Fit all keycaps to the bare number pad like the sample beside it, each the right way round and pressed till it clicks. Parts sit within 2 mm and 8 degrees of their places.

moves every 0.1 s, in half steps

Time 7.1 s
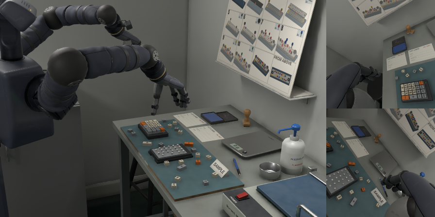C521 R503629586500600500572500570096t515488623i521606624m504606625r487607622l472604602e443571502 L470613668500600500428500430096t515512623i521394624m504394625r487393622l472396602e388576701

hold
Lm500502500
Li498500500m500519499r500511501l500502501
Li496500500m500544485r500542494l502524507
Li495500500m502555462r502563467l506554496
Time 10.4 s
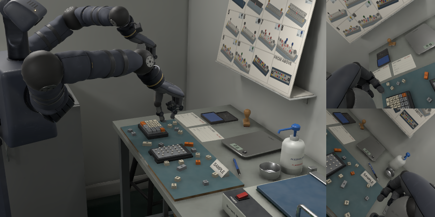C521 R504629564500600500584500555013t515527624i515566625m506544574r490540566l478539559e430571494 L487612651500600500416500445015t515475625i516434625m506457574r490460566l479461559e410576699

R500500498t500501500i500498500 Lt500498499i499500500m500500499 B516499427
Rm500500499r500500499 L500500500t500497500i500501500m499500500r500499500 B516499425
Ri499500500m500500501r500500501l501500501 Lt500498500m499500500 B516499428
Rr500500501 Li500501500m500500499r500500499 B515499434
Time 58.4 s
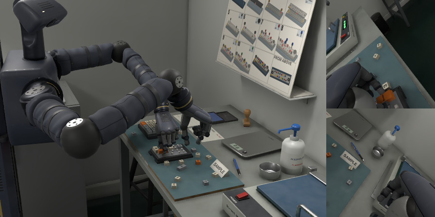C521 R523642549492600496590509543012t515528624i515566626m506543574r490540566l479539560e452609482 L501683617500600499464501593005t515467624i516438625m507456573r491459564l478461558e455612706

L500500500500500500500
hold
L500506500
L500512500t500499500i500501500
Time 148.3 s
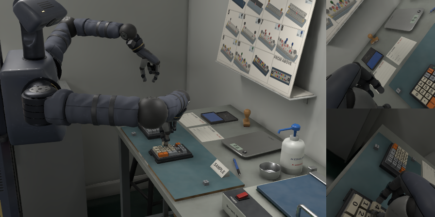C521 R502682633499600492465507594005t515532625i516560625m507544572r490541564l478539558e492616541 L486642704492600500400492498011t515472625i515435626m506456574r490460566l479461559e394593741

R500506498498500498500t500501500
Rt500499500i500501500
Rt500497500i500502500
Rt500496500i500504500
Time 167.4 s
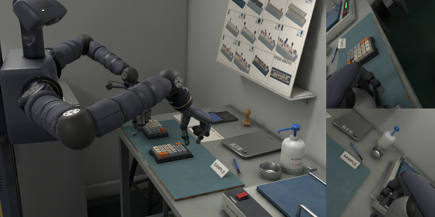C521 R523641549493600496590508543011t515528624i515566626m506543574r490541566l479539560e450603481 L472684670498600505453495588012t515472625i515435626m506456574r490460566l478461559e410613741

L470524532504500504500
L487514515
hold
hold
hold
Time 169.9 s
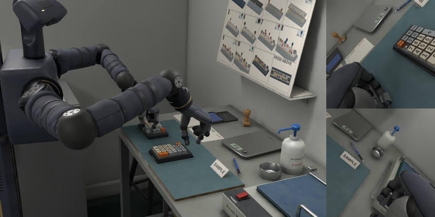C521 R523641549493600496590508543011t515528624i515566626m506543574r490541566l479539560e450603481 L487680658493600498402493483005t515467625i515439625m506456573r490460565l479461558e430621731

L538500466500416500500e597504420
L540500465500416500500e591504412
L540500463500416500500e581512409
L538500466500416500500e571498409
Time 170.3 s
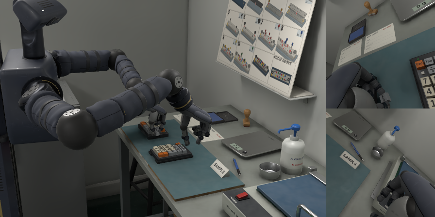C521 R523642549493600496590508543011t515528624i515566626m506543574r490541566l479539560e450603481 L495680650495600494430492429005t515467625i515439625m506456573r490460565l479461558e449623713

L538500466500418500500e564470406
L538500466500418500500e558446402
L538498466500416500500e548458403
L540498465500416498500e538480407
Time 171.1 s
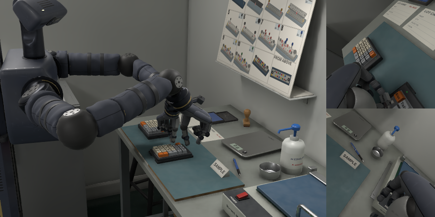C521 R523642549493600496590508543011t515528624i515566626m506543574r490541566l479539560e450602481 L510681637504600493532492405005t515467625i515439625m506456573r490460565l479461558e466618676

L510514493500482498500
hold
hold
hold
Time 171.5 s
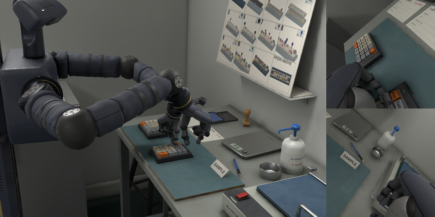C521 R523641549493600496590508543011t515528624i515566626m506543574r490541566l479539560e450603481 L511682636505600493537492407005t515467625i515439625m506456573r490460565l479461558e466620674

L500504498500500500500
L500506498500498500500t500498500i500501500
L500506498t500499500
L500504500t500501500i500499500
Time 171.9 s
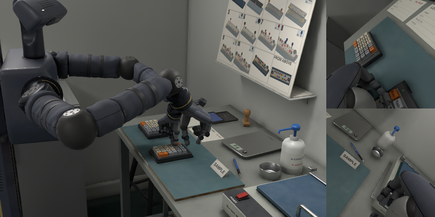C521 R523642549493600496590508543011t515528624i515566626m506543574r490541566l479539560e450603481 L511684636505600493537492408005t515467625i515438626m506456573r490460565l479461558e466621673

Lt500502500i500498500
Lt500504500i500496500
Lt500505500i499495500
Lt500507500m500500501r500500501l500500501
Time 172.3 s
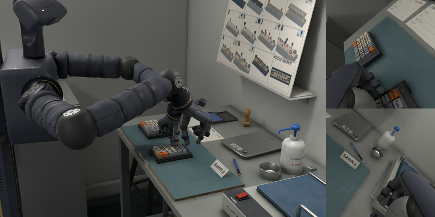C521 R523642549493600496590508543011t515528624i515566626m506543574r490541566l479539560e450603481 L511684636505600493537492408011t515471625i515434626m506456573r490460565l479461558e466621673

Li500498500
Lt500502500
L498496500502500500500t500499500m500501500
L498488502508500503500
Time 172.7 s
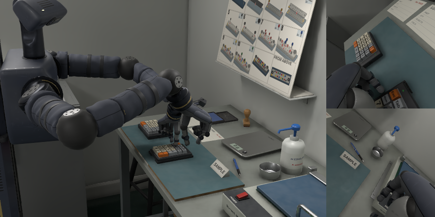C521 R523642549493600496590508543011t515528624i515566626m506543574r490541566l479539560e450603481 L511683636505600495537493407014t515474625i515433626m506456574r490460566l479461559e466621673

L496482506515500509500e504482474
L495486514523500515500e505470458
Re500498500 L491494521527500514500e503462452
L493500516519500509500e504476466
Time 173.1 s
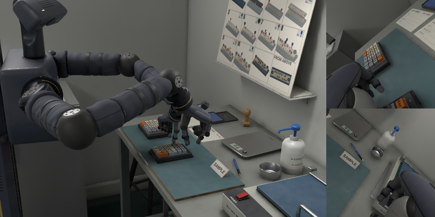C521 R523641549493600496590508543011t515528624i515566626m506543574r490541566l479539560e450603481 L509681640496599511537512408014t515474625i515433626m506457574r490460566l479461559e467615665

L497506508508500503500
L498514502502500502500
L498522500
L498528498e500526498
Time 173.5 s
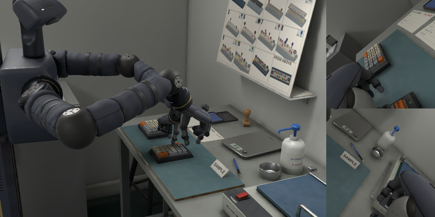C521 R523641549493600496590508543011t515528624i515566626m506543574r490541566l479539560e450602481 L509683640495599513537514408011t515472624i515433626m506457574r490460566l479461559e467615663

L496536498t500501500e500534498
L496536502t500503500
Lt499506501
Lt498508502
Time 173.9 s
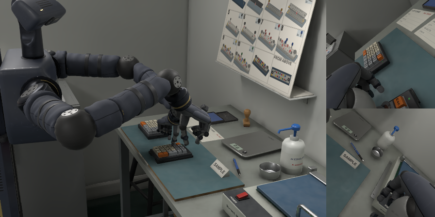C521 R522641548493600497590508543011t515528624i515566626m506543574r490541566l479539560e450602481 L509684639496599512537512408008t517468622i515433626m506457574r490460566l479461559e467617663

L498532506t498509503
Lt498510503
L498528506t497511504
L498512506t497512504
L497496508502502506500t497518503i499495500e500484500
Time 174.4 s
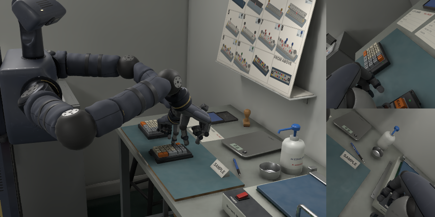C521 R523641549493600496590508543011t515528624i515566626m506543574r490541566l479539560e450603481 L509683640496599512537513408011t516471624i515433626m506457574r490460566l479461559e467617664

L491486521500514504500t498527501i500487500e500476528
L486476535498530502500t498526499
L479460557496550498500t500510499i500493500e486436593
L471450576494564498500t501495499e469412616
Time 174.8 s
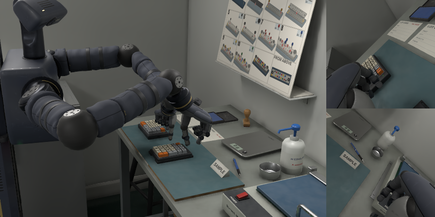C521 R523641549493600496590508543011t515528624i515566626m506543574r490541566l479539560e450603482 L506677649499599511510511401042t514496625i515421626m506457574r490460566l479461559e466608676

L465444588492572500500t502490500e450416633
L466444592490576503500t501492500e429424641
L466442592490578505500
L464442590492578506500
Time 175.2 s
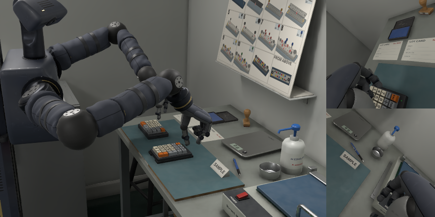C521 R523642549493600496590508543011t515528624i515566626m506543574r490541566l479539560e450603481 L500666666502600504462505408033t515487625i515421626m506457574r490460566l479461559e451592706

L466442590492580506500
L468442592492580506500
L468444592494578506500e342504606
L467446588497576508500e347520584
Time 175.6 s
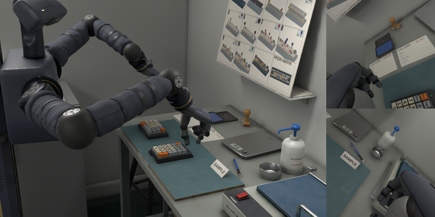C521 R523641549493600496590508543011t515528624i515566626m506543574r490541566l479539560e450603481 L493654685498600499417498444032t515486625i515421626m506457574r490460566l479461559e421589732

L469446584497574508500e365536560
L473448580497570508500e388538541
L480460563498554506500
L486476541500536504500
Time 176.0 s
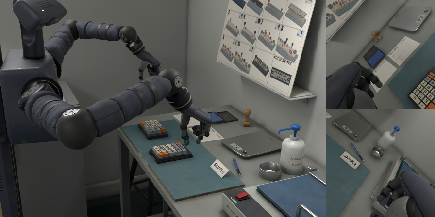C521 R523641549493600496590508543011t515528624i515566626m506543574r490541566l479539560e450603481 L486642703492600499401492492032t515486625i515421626m506457574r490460566l479461559e397596742

L493488520502520502500
hold
hold
hold
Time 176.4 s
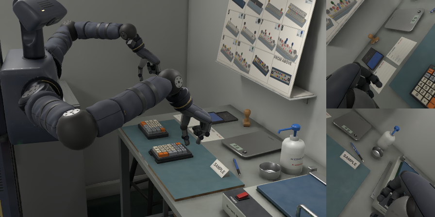C521 R523641549493600496590508543011t515528624i515566626m506543574r490541566l479539560e450603481 L486641704492600500400492498032t515486625i515421626m506457574r490460566l479461559e395597743

hold
hold
hold
hold
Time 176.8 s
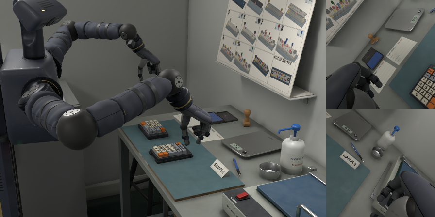C521 R523641549493600496590508543011t515528624i515566626m506543574r490541566l479539560e450603481 L486642704492600500400492498032t515486625i515421626m506457574r490460566l479461559e395597743

hold
hold
hold
hold
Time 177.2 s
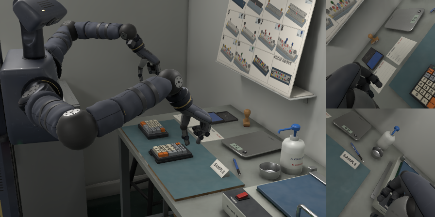C521 R523641549493600496590508543011t515528624i515566626m506543574r490541566l479539560e450603481 L486642704492600500400492498032t515486625i515421626m506457574r490460566l479461559e395597743

done
